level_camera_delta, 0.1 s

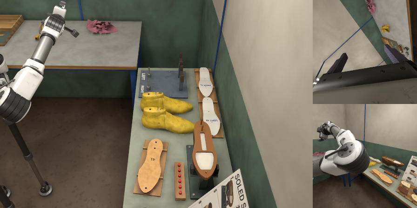R -431 580 1232, -19 25 95, -38 87 -31, 110. Base. Camera 1041, 0 67 74, 100 0 0

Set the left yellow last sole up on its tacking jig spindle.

R538477503525519508500
